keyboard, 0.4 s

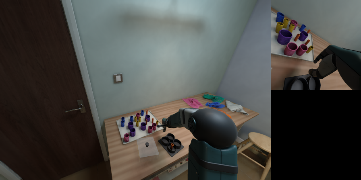R 245 645 552, 1 100 3, 14 -4 99, 13, tips 15 27 124, 16 67 125, 7 43 73. Base. Camera 1530, 0 44 90, 100 0 0

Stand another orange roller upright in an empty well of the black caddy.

> a32 w89 q4
